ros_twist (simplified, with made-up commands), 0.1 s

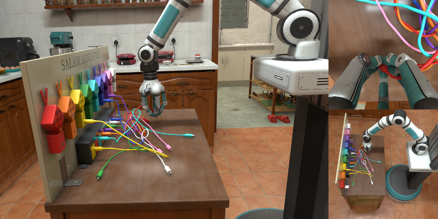R 572 -134 860, -4 -1 -100, 48 -88 -2, 8, tips 0 -11 146, 9 -3 145, 6 9 145, -7 12 146, -16 -6 144. Base. Camera 515 908 1184, 1 -96 -28, -100 0 -4

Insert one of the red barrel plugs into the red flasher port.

twist: {linear: {x: 0.002, y: 0.012, z: 0.113}, angular: {x: -0.05, y: -0.31, z: 0.46}}
gripper: {position: 0.032}
thumb: {thumb_x: 0.000, thumb_y: 0.059, thumb_z: -0.063}
index: {index_x: -0.065, index_y: 0.022, index_z: -0.099}
middle: {middle_x: -0.039, middle_y: -0.062, middle_z: -0.089}
ring: {ring_x: 0.042, ring_y: -0.057, ring_z: -0.106}
little: {little_x: 0.074, little_y: 0.026, little_z: -0.084}
cmd_vel: {linear: {x: 0.000, y: 0.000}, angular: {z: 0.00}}
